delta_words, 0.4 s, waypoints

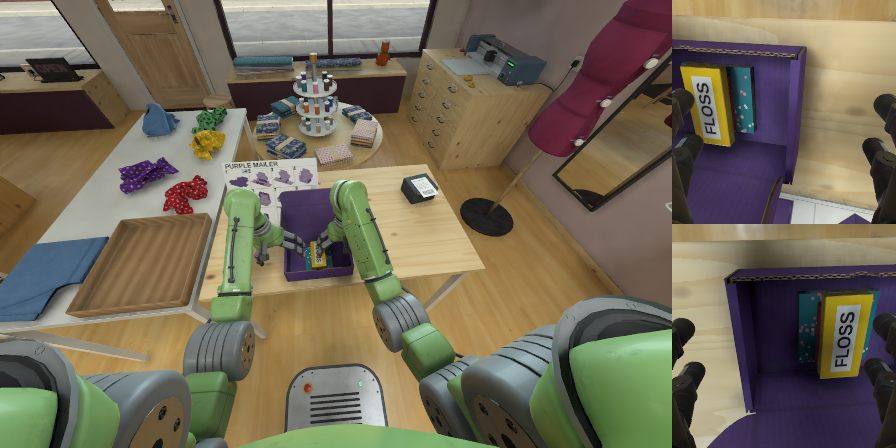R 14 652 393, -7 100 0, -99 -7 -12, 125, tips 18 -70 146, 18 70 146, -18 70 147, -18 -71 147. L -176 645 369, 19 98 2, -97 19 -12, 126, tips 19 71 147, 18 -71 147, -18 -71 147, -18 71 147. Base. Camera 773, 0 79 61, 100 0 0

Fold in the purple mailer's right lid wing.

R right 118 up 9 away 24 tipnear 1 tipleft 6 close 1t500500500i500500500m500500500r500500500 L right 109 down 34 away 10 tipnear 1 tipleft 11t500500500i500500500m500500500r500500500 B500500500
